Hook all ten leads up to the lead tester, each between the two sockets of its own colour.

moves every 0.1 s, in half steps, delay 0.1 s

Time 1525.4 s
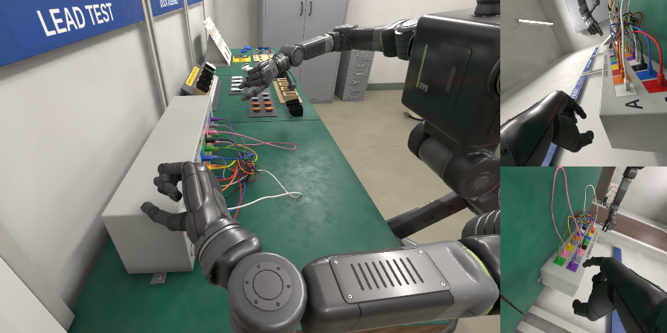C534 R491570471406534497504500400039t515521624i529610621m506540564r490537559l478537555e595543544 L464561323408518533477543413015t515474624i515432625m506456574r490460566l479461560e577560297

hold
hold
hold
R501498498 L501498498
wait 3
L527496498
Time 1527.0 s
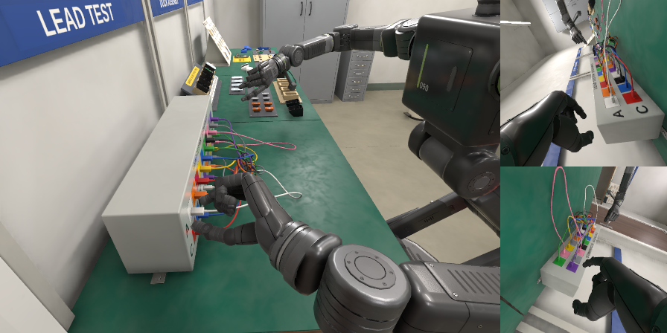C534 R491570471406534497504500400039t515521624i529610621m506540564r490537559l478537555e595543544 L482568318405525519487525404015t515474624i515432625m506456574r490460566l479461560e599566286

L524536491470484497500
L527538492468484497500
L527538492468484497500
L525536492472486496500
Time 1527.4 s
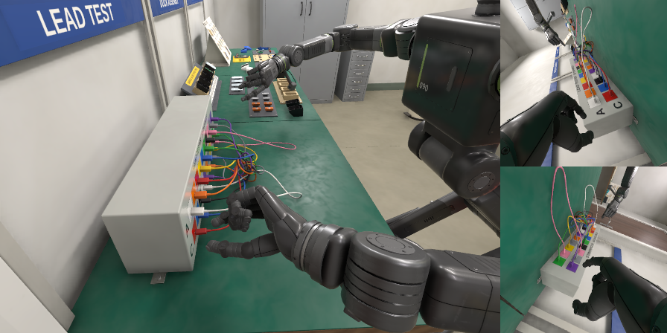C534 R491570471406534497504500400039t515521624i529610621m506540564r490537559l478537555e595543544 L487576316405530503498504400015t515474624i515432625m506456574r490460566l479461560e607562282

L521532494474486497500
L515524495480490498500
L511516497487494498500
L508506498494496500500
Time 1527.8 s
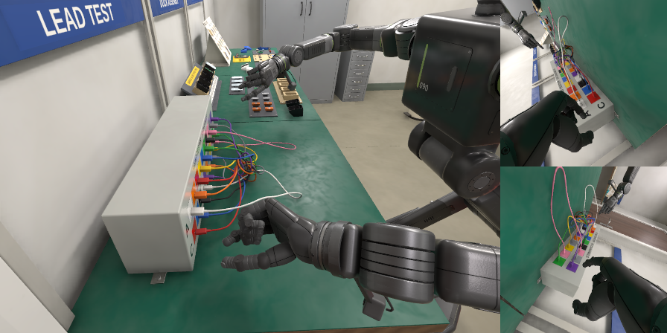C534 R491570471406534497504500400039t515521624i529610621m506540564r490537559l478537555e595543544 L491583314405530488508486401015t515474624i515432625m506456574r490460566l479461560e612556278

L504502499
hold
hold
hold
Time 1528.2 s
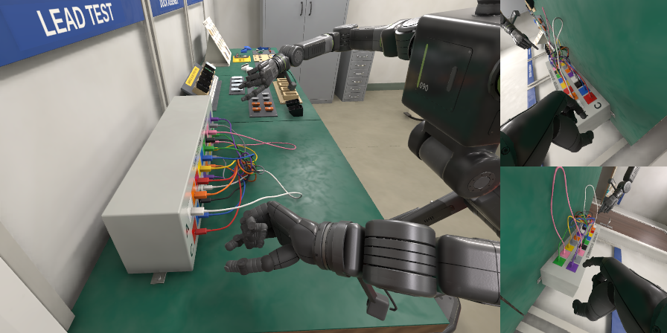C534 R491570471406534497504500400039t515521624i529610621m506540564r490537559l478537555e595543544 L492584314406530486509483402015t515474624i515432625m506456574r490460566l479461560e612555278

Lt504498500i500496501m500500501
Lt527487498i499479501m499498517r500500505l500500501
Lt546467486i500452492m497473544r498490535l500500514
Lt546450469i506438477m495421543r493448553l493478540
Lt521442457i510450473m497402513r493404529l481435536
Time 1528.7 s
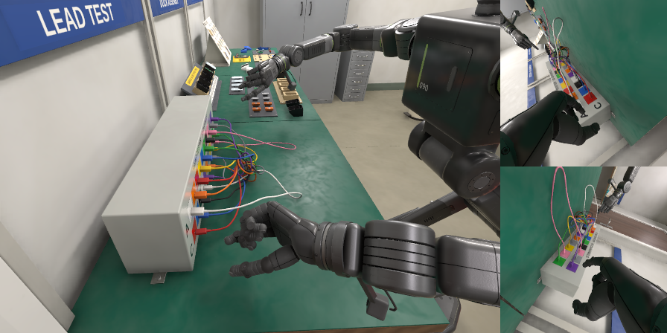C534 R491570471406534497504500400039t515521624i529610621m506540564r490537559l478537555e595543544 L492584314406530486509483402016t543461622i514408626m505453597r490461578l479462564e612555278

Lt494452462i509476483m501421481r495413499l479424512
Lt490475479i506491492r499452482l487444488
Lt493493495i503499499m502491492r500488491l498479488
Lt499505507i503506506m501523516r500507505l501496497
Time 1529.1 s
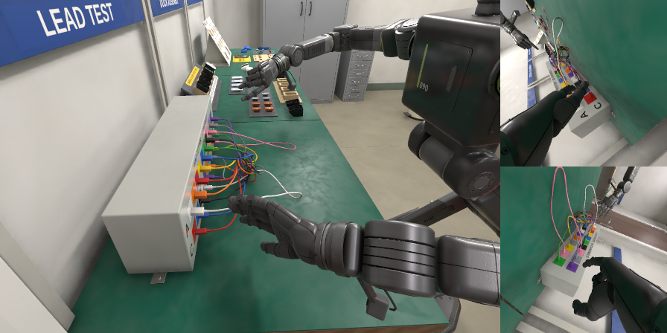C534 R491570471406534497504500400039t515521624i529610621m506540564r490537559l478537555e595543544 L491584314406530486509483402030t562400576i525360601m504350605r483364606l459387594e612555278

Lt492512515i503517514m501580518r503554517l504523512
Lt483517516i503521516m501605478r506594490l512565506
Lt475517511i501522514m501578441r507584450l517577473
Lt481510504r503542440l513550452
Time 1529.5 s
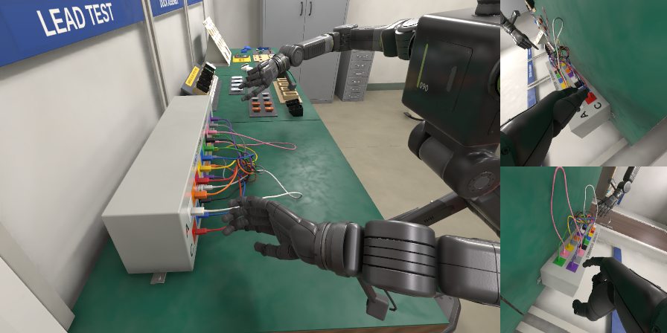C534 R491570471406534497504500400039t515521624i529610621m506540564r490537559l478537555e595543544 L491584314406530486509483402000t552410590i529375613m505431619r487421619l465413604e612555278

Lt489504502i500509504l507514460
Lt498503500m500499493l502499484
Lt500502500r500499497l501499495
Lt504507506
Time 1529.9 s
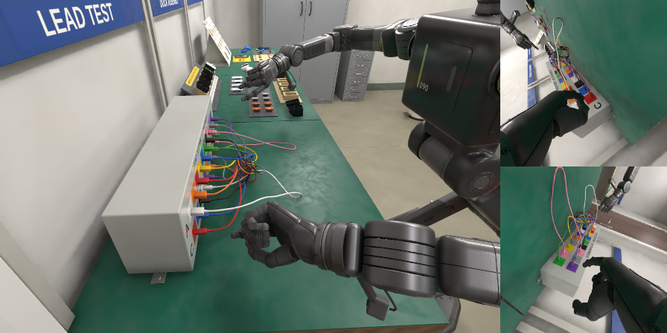C534 R491570471406534497504500400039t515521624i529610621m506540564r490537559l478537555e595543544 L491584314406530486509483402000t533420595i529390621m506460566r490463561l477463557e612555278

Lt501514514r500500499
Lt497514514
Lt496514512
Lt495513509
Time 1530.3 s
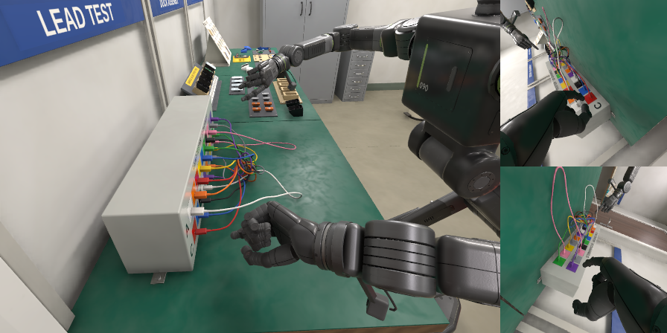C534 R491570471406534497504500400039t515521624i529610621m506540564r490537559l478537555e595543544 L492584314406530486509483402000t534432606i529390621m505460564r490462559l478462554e612555278

Lt495512508
Lt495511506
Lt495510504
Lt495508503
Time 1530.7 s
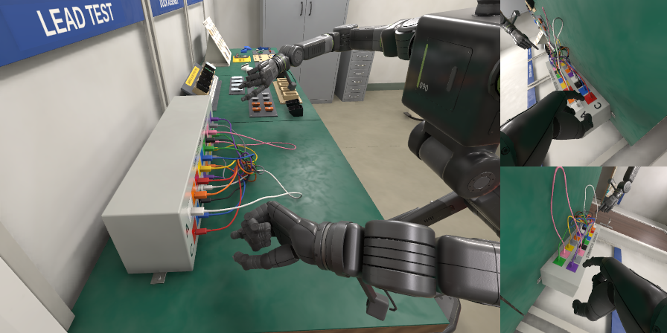C534 R491570471406534497504500400039t515521624i529610621m506540564r490537559l478537555e595543544 L491584314406530486509483402006t528446616i529390621m505460564r490462558l478462554e612555278

Lt495507502
Lt496507502
Lt496507501
Lt496507501
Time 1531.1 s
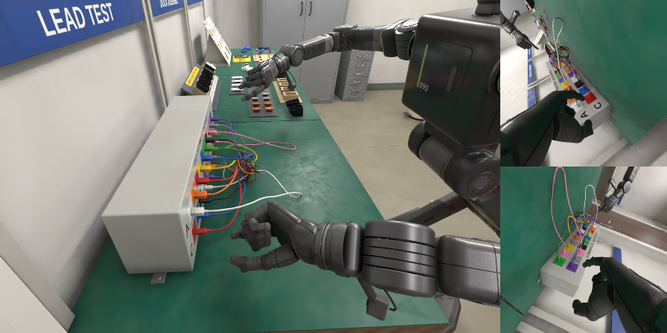C534 R491570471406534497504500400039t515521624i529610621m506540564r490537559l478537555e595543544 L491584314406530486509483402017t522457620i529390621m505460564r490462558l478462554e612555278

L501498502t497507501
L492506509t498507501
L482514516t498509501
L477520522t498510502
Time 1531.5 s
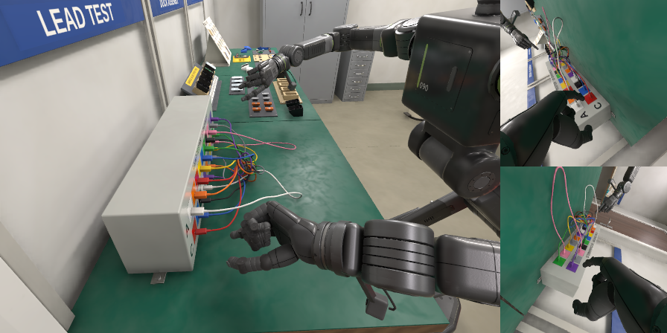C534 R491570471406534497504500400039t515521624i529610621m506540564r490537559l478537555e595543544 L491584314406530486509483402026t518466621i529390621m505460564r490462558l478462554e612555278

L475518522t498508502
L477518522t499505501
L477518522t499503501
L479518519t500502500e474510512
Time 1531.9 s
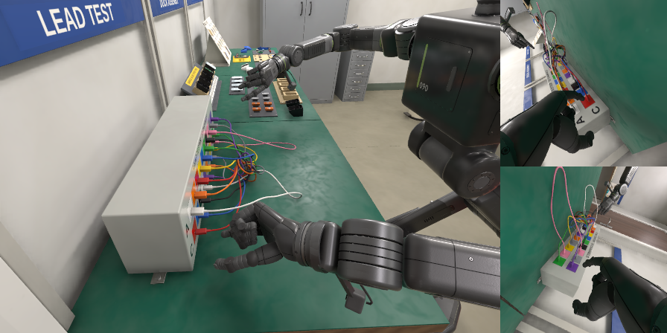C534 R491570471406534497504500400039t515521624i529610621m506540564r490537559l478537555e595543544 L486588318406530486509483402036t516476623i529390621m505460564r490462558l478462554e606560281

L482514518t500501501e478508509
L490506509t500501501
hold
Lt500501500
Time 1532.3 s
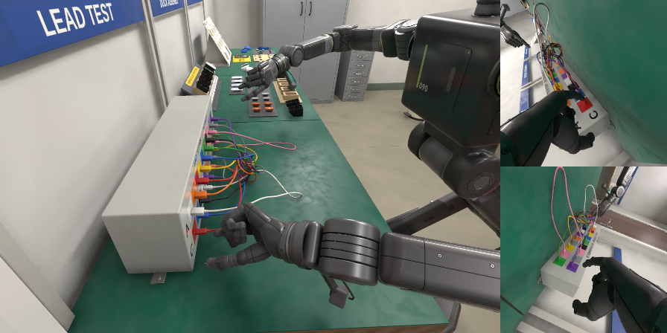C534 R491570471406534497504500400039t515521624i529610621m506540564r490537559l478537555e595543544 L482592322406530486509483402038t515478624i529390621m505460564r490462558l478462554e602562283

hold
hold
hold
L497500503
L491502505
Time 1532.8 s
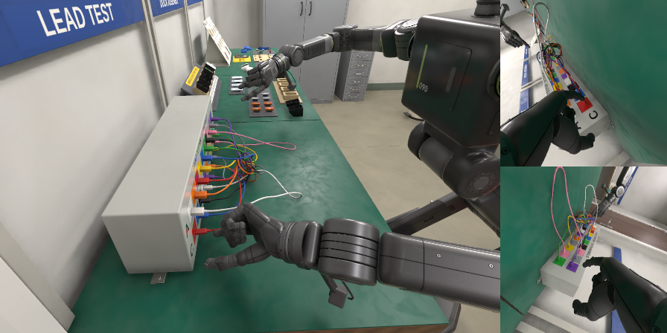C534 R491570471406534497504500400039t515521624i529610621m506540564r490537559l478537555e595543544 L482592322406530486509483402039t515479624i529390621m505460564r490462558l478462554e602562283

L487502504
L488502502
L490498501
L492496500
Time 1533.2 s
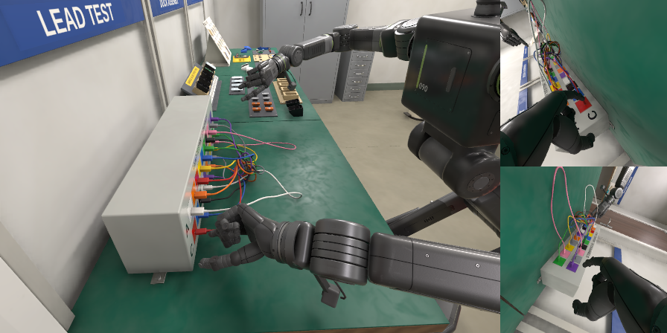C534 R491570471406534497504500400039t515521624i529610621m506540564r490537559l478537555e595543544 L479593322406530486509483402039t515479624i529391621m505460564r490462558l478462554e600563284

L492496500
L494496500
L496496499500500500500
hold
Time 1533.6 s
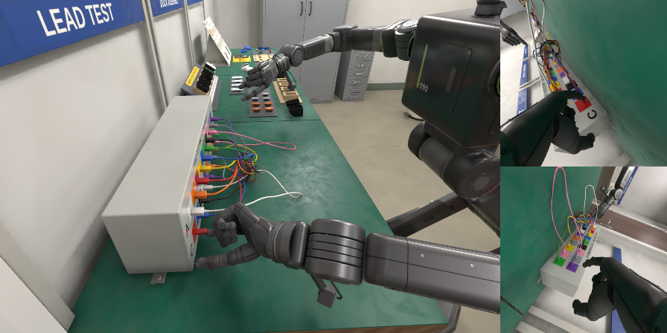C534 R491570471406534496504500400039t515521624i529610621m506540564r490537559l478537555e595543544 L478592322406531486509483402039t515479624i530390621m505460564r490462558l478462554e599564285

Li499500500
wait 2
L496496499
L492496500
L489494499
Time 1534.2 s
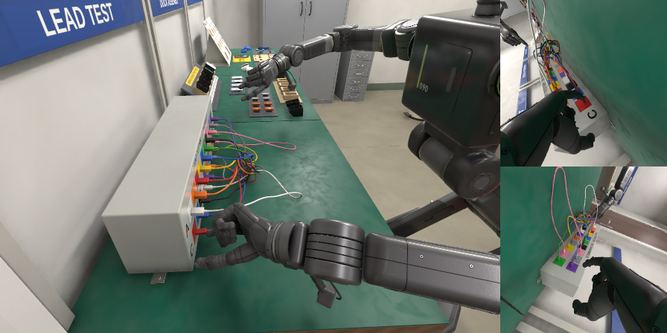C534 R491570471406534497504500400039t515521624i529610621m506540564r490537559l478537555e595543544 L478592322406531487508483402039t515479624i530390621m505460564r490462558l478462554e598564285

L487494498
hold
L487496500
hold
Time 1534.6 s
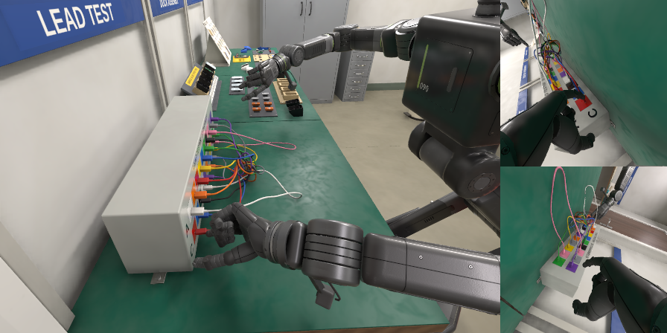C534 R491570471406534496504500400039t515521624i529610621m506540564r490537559l478537555e595543544 L477592322406532488507483402039t515479624i532389620m505460564r490462558l478462554e598564286

L489496499
hold
Li498501501
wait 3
L489498499
L487498498i498501500
L484496496
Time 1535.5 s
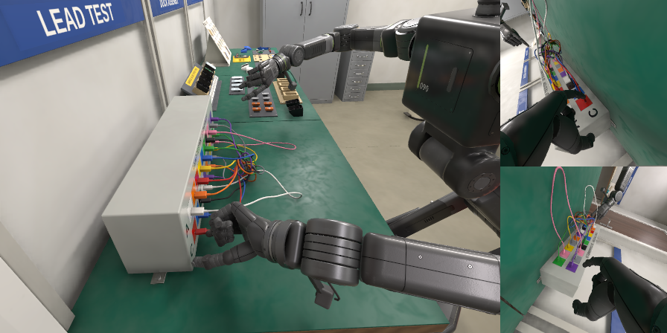C534 R491570471406534497504500400039t515521624i529610621m506540564r490537559l478537555e595543544 L477591322406532488506483402040t515479624i534388621m505460564r490462558l478462554e597564286

L484496496
L486496494
hold
Li497502501
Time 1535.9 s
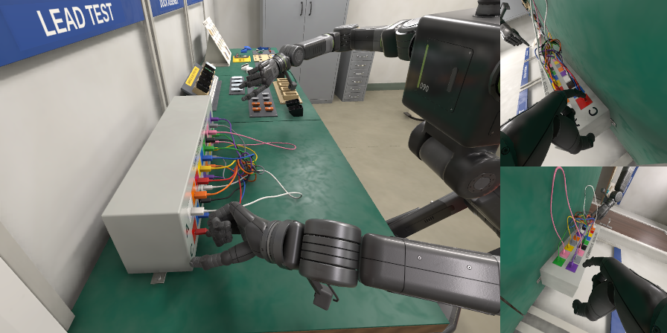C534 R491570471406534497504500400039t515521624i529610621m506540564r490537559l478537555e595543544 L477591321406532489506483402041t515479624i536386619m505460564r490462558l478462554e597564286

hold
hold
Li497503502
hold
Li498502501
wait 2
L494500500497488505500
L497500503494482508500
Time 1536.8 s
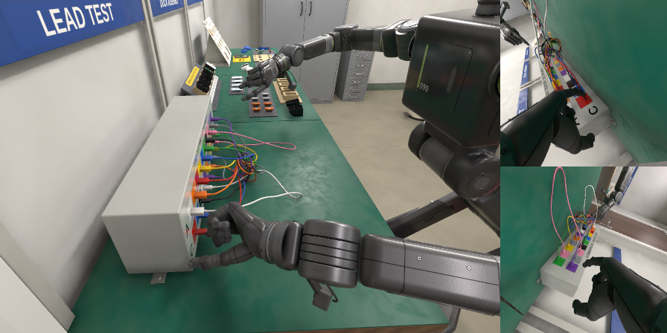C534 R491570471406534497504500400039t515521624i529610621m506540564r490537559l478537555e595543544 L476591321406532488507483402042t515478624i538384617m505460564r490462558l478462554e596565286

L499500502492480509500i498501501
L500500506493482511500
L500502508495482510500e504498499
L498502509495484510500e506516505
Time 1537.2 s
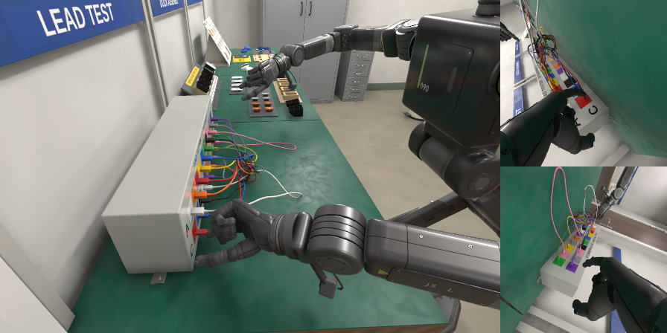C534 R491570471406534497504500400039t515521624i529610621m506540564r490537559l478537555e595543544 L478590322406527478517478404041t515478624i538386618m505460564r490462558l478462554e598561284

L496498507494484508500e506534513
L495498504494486508500i499499500
hold
hold
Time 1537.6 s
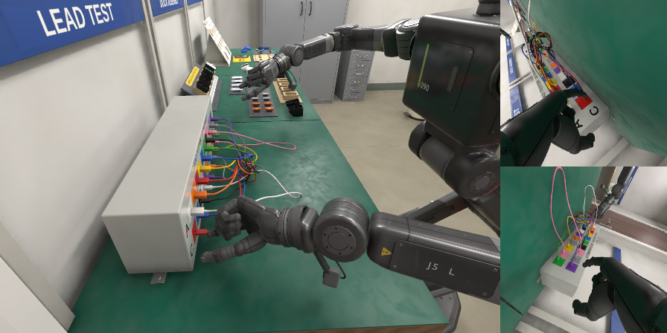C534 R491570471406534497504500400039t515521624i529610621m506540564r490537559l478537555e595543544 L480590323407523470524476406040t515479624i539387619m505460564r490462558l478462554e600563285

L489500499499494502500
hold
hold
hold
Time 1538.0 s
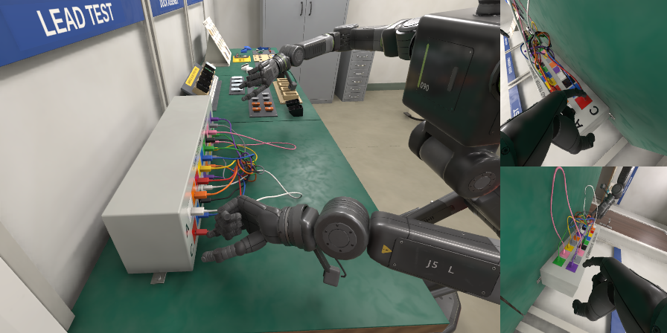C534 R491570471406534497504500400039t515521624i529610621m506540564r490537559l478537555e595543544 L480590323407523470525475406041t515479624i539387619m505460564r490462558l478462554e600564285

hold
L487498498
hold
L489496497
L489496497i499500500
L488494495
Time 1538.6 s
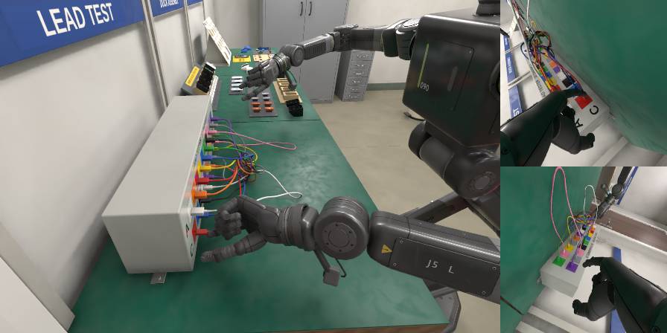C534 R491570471406534497504500400039t515521624i529610621m506540564r490537559l478537555e595543544 L480590323407523470525475406041t515479624i540386618m505460564r490462558l478462554e600564285

hold
L491496497i497501501
hold
Li497501501
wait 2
L496500499
L500502500
